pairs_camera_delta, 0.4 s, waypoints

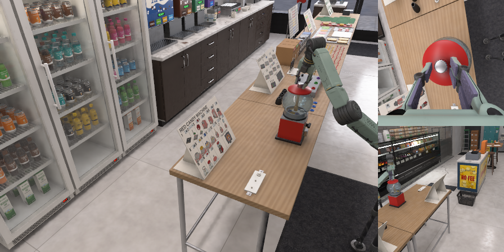R 622 -240 1545, 2 63 77, 72 53 -45, 40. Base. Camera 998, -3 -85 -53

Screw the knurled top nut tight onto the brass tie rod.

position x=+0 y=+0 z=+0 rotation rx=-1.4 ry=-30.7 rz=-37.9 | base forward=+0 left=+0 turn_left=+0.0
